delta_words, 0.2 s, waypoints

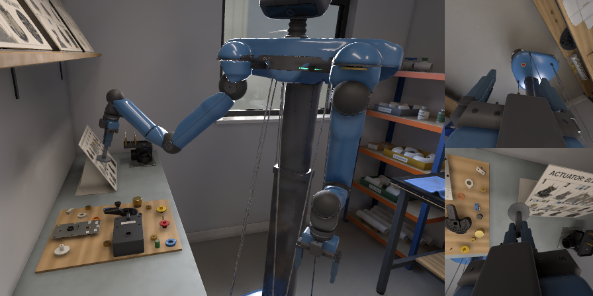R -522 399 1294, -28 96 10, -55 -24 80, 13. L 304 601 724, 0 100 0, -84 0 54, 94. Base. Camera 1541, 1 30 95, 100 -4 0

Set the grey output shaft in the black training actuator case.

R left 7 up 17 away 49 ccw 1 tipright 1 close 13 L right 0 tipaway 0 B500500500
